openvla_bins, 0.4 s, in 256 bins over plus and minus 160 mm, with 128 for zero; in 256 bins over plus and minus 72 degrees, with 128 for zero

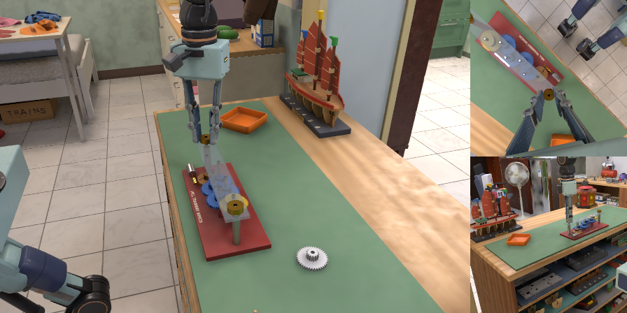R -61 -49 775, 2 86 50, -96 -12 24, 24. Base. Camera 465, -2 -86 -51

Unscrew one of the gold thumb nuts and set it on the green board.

128 128 129 126 59 87 28 128 128 128
